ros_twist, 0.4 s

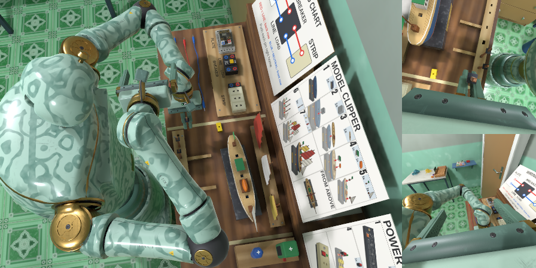R 288 97 492, 11 91 -40, 99 -7 12, 110. L 358 100 131, 0 -45 -89, -100 -1 0, 7. Base. Camera 372 -375 1225, 2 37 -93, 99 -14 -3

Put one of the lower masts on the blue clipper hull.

right_twist: {linear: {x: 0.000, y: 0.000, z: 0.000}, angular: {x: 0.00, y: 0.00, z: 0.00}}
right_gripper: {position: 0.110}
left_twist: {linear: {x: 0.114, y: -0.195, z: 0.043}, angular: {x: 0.01, y: -0.01, z: 0.05}}
left_gripper: {position: 0.000}
cmd_vel: {linear: {x: 0.000, y: 0.000}, angular: {z: 0.000}}
